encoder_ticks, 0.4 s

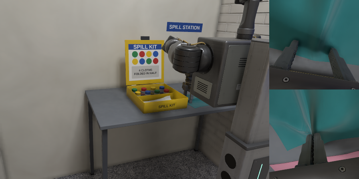R joints 97 35 -117 106 -66 -1 68, 496 -263 843, 0 0 -100, 100 4 0, 2. L joints 93 -16 -119 73 -62 12 93, 492 -73 816, 0 0 -100, -100 -4 0, 60. Torso joints 712. Base. Camera -639 727 1340, 89 -31 -33, -31 -95 4
3150,2446,716,3258,1297,2037,2819,2,3109,1870,690,2879,1346,2179,3104,60,712,0,0,2048

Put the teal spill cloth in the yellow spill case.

3152,2447,717,3259,1296,2038,2819,4,3104,1868,687,2872,1348,2177,3101,60,711,0,0,2048
